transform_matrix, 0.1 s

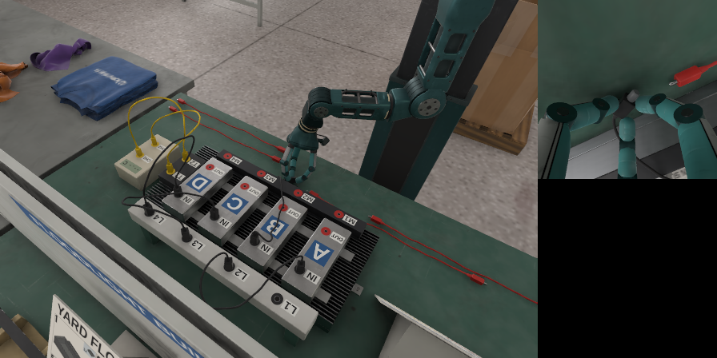R 294 -221 24, 54 11 -83, 66 56 50, 21, tips 0 -20 152, 17 10 153, -15 8 153. Base. Camera 911 99 769, -56 -37 -74, -57 82 3
matrix: -0.521 0.659 0.543 0.294 0.821 0.561 0.106 -0.221 -0.235 0.501 -0.833 0.024; gripper: 0.021; thumb: 0.000 -0.020 0.152; index: 0.017 0.010 0.153; middle: -0.015 0.008 0.153
base: 0.000 0.000 0.000

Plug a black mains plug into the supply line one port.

matrix: -0.520 0.659 0.543 0.293 0.821 0.560 0.107 -0.222 -0.234 0.501 -0.833 0.025; gripper: 0.002; thumb: 0.000 -0.008 0.147; index: 0.002 0.001 0.145; middle: -0.003 0.001 0.145
